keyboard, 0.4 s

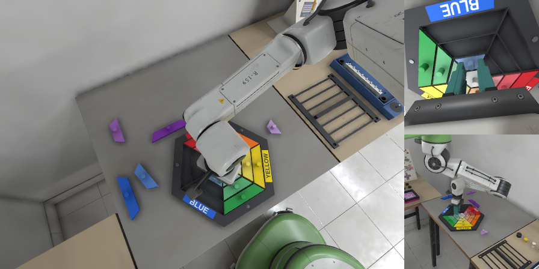R 39 565 125, 0 100 0, -86 0 51, 25. Base. Head -45 66. Camera 607, 0 91 41, 100 0 0

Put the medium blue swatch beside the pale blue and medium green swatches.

> a48 r21 q1 z13
